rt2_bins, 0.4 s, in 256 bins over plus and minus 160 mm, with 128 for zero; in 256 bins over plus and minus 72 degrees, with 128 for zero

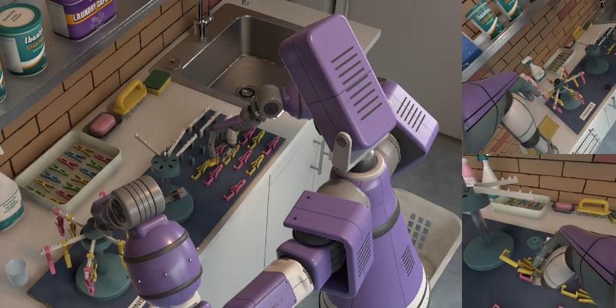R 465 -211 94, -4 50 -86, 100 0 -4, 7, tips 15 35 124, 23 57 125, 6 57 125, -10 42 56. L 329 399 449, 0 0 -100, -92 39 0, 90, tips 15 6 124, 23 -99 125, 6 -99 125, -10 -40 66. Base. Camera -263 1072 1477, 35 -65 -68, -88 -48 1

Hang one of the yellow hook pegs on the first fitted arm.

0 140 135 137 157 129 129 255 128 128 128 128 128 128 128 128 128 128 128 128 128 128 128 128 128 128 16 128 128 128 128 128 128 128 128 128 128 128 128 128 128 128
